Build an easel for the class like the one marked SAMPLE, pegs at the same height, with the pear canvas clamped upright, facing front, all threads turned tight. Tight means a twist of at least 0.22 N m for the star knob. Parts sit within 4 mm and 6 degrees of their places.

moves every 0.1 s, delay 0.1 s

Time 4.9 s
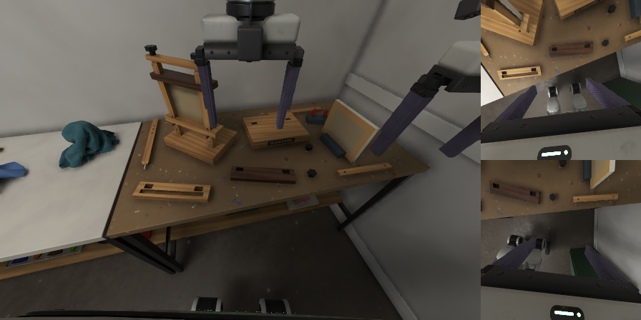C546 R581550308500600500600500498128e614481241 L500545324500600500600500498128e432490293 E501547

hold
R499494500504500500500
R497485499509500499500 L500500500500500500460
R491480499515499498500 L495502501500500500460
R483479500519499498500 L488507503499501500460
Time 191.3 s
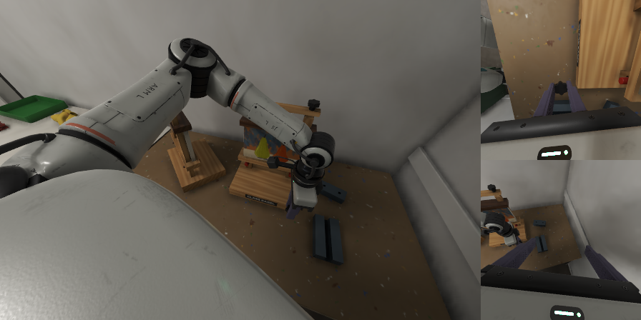C545 R572523249542577549576500435128e569473145 L537615314500600501513499599030e473519338 E541545

L490458507499467500500
L491459509500468501500
L491460510500468501500e484476496
L491460512500467500500
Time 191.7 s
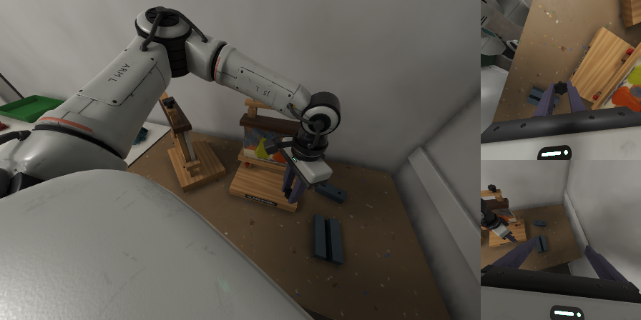C545 R572523249542576549576500435128e569473145 L532596317500600500464500593030e464509339 E541545

L490461515500467500500
L490463517500468501500
L491464519500468501500
L492464520500467500500
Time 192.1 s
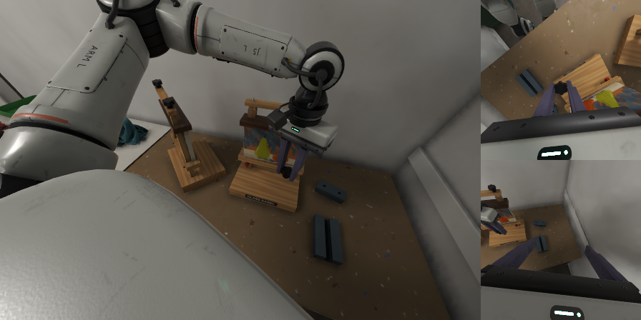C545 R572523249542576549576500435128e569473145 L528579324500600500424500565030e456501337 E541545

L491465522500467500500
L490466524500468501500e489485493
L491467525500468501500e491485492
L492468526500468500500e492487493
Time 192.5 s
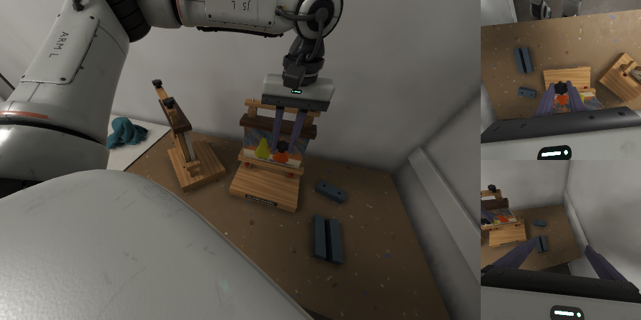C545 R572524249542576549576500435128e569473145 L524564334500600500402500520030e449495334 E541545

L491470528500468500500
L490471530500467500500
L491473531501467501500
L491474531501468501500
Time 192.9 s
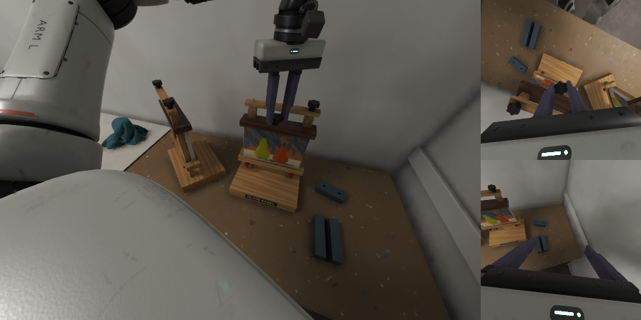C545 R572524249542576549576500435128e569473145 L520551346501600499404500471030e446490332 E541545

L491476532501468501500
L491479533500468500500
L491483533501468500500
L491488532501469500500
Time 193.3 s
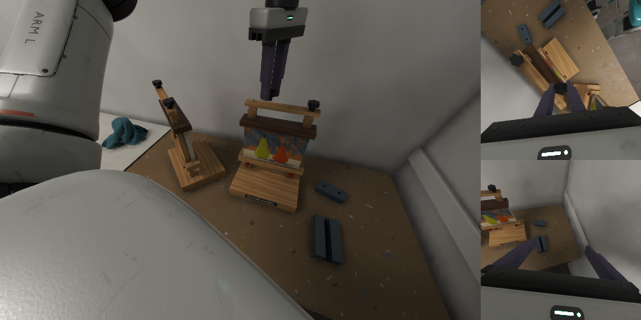C545 R572524249542576549576500435128e569473145 L516541360500600499430500429030e448488330 E541545

L492492529501471500500
L494498522500476500500
L496506515500483501500
L498515509501491500500e500502501
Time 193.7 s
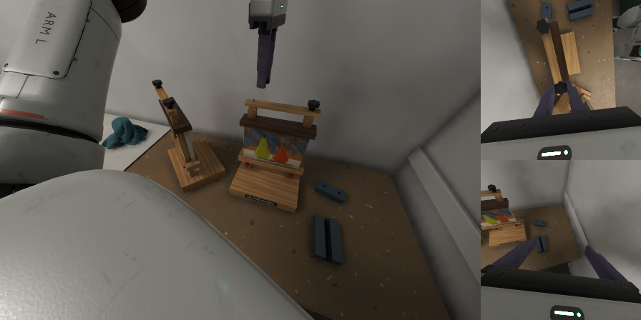C545 R572524249542576549576500435128e569473145 L513538371500600499463500407030e452488330 E541545

L499520504501497500500
L499514500
L500505500
hold
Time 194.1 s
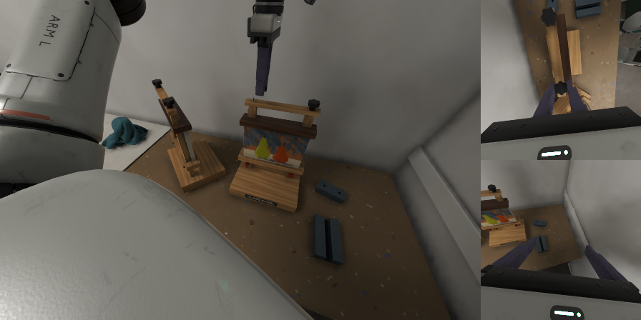C545 R572523249542576549576500435128e569473145 L512544373500600500468500405030e451489331 E541545

hold
L493502503
L486504506
L487505506
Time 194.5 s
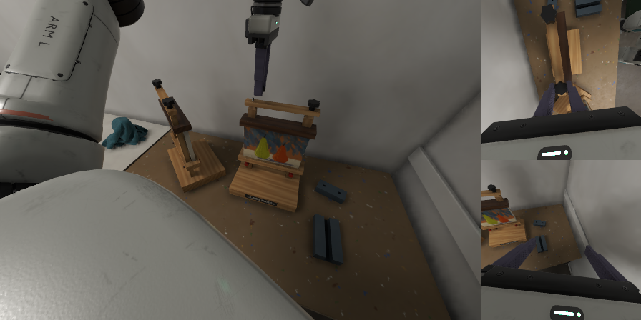C545 R572523249542577549576500435128e569473145 L510545374500600500468500405030e450489331 E541545

L492506504
L496504502
hold
L500500500
